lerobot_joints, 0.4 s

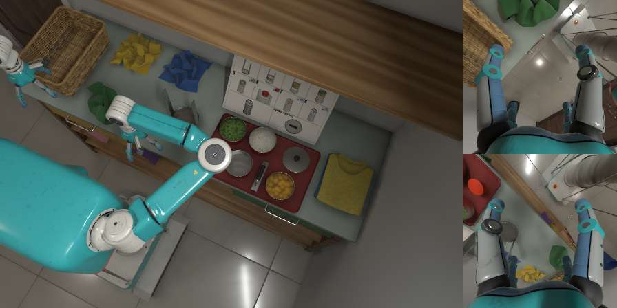R joints 85 47 -59 125 101 -99 5, 320 -118 248, 0 -1 -100, -3 100 -1, 126, tips 0 -73 123, 72 0 123, 0 72 123, -72 0 123. L joints 65 77 -36 128 -74 106 -22, 332 301 276, 0 -1 -100, 0 -100 1, 126, tips 0 73 123, 73 0 123, 0 -73 123, -73 0 123. Torso joints 451. Base. Camera 48 -588 1330, 31 15 -94, 42 -91 0
{"right_j1.pos": 85.2, "right_j2.pos": 46.6, "right_j3.pos": -58.9, "right_j4.pos": 124.6, "right_j5.pos": 100.7, "right_j6.pos": -99.0, "right_j7.pos": 4.7, "right_grip.pos": 100, "right_thumb_x.pos": 0.0, "right_thumb_y.pos": -72.6, "right_thumb_z.pos": 123.2, "right_index_x.pos": 72.4, "right_index_y.pos": 0.0, "right_index_z.pos": 123.3, "right_middle_x.pos": 0.0, "right_middle_y.pos": 72.4, "right_middle_z.pos": 123.3, "right_ring_x.pos": -72.4, "right_ring_y.pos": 0.0, "right_ring_z.pos": 123.3, "left_j1.pos": 64.6, "left_j2.pos": 76.8, "left_j3.pos": -36.3, "left_j4.pos": 128.1, "left_j5.pos": -73.8, "left_j6.pos": 105.9, "left_j7.pos": -21.7, "left_grip.pos": 100, "left_thumb_x.pos": 0.0, "left_thumb_y.pos": 72.7, "left_thumb_z.pos": 123.1, "left_index_x.pos": 72.8, "left_index_y.pos": 0.0, "left_index_z.pos": 123.1, "left_middle_x.pos": 0.0, "left_middle_y.pos": -72.8, "left_middle_z.pos": 123.1, "left_ring_x.pos": -72.8, "left_ring_y.pos": 0.0, "left_ring_z.pos": 123.1, "t1.pos": 451.0, "forward.pos": 0.0, "left.pos": 0.0, "turn_left.pos": 0.0}

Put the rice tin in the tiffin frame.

{"right_j1.pos": 85.1, "right_j2.pos": 46.9, "right_j3.pos": -58.7, "right_j4.pos": 125.0, "right_j5.pos": 100.8, "right_j6.pos": -98.9, "right_j7.pos": 4.9, "right_grip.pos": 100, "right_thumb_x.pos": 0.0, "right_thumb_y.pos": -72.5, "right_thumb_z.pos": 123.2, "right_index_x.pos": 72.3, "right_index_y.pos": 0.0, "right_index_z.pos": 123.3, "right_middle_x.pos": 0.0, "right_middle_y.pos": 72.3, "right_middle_z.pos": 123.3, "right_ring_x.pos": -72.3, "right_ring_y.pos": 0.0, "right_ring_z.pos": 123.3, "left_j1.pos": 64.9, "left_j2.pos": 76.7, "left_j3.pos": -36.3, "left_j4.pos": 128.5, "left_j5.pos": -73.5, "left_j6.pos": 106.0, "left_j7.pos": -21.1, "left_grip.pos": 100, "left_thumb_x.pos": 0.0, "left_thumb_y.pos": 72.7, "left_thumb_z.pos": 123.1, "left_index_x.pos": 72.8, "left_index_y.pos": 0.0, "left_index_z.pos": 123.1, "left_middle_x.pos": 0.0, "left_middle_y.pos": -72.8, "left_middle_z.pos": 123.1, "left_ring_x.pos": -72.8, "left_ring_y.pos": 0.0, "left_ring_z.pos": 123.1, "t1.pos": 450.9, "forward.pos": 66.5, "left.pos": -1.8, "turn_left.pos": -1.0}
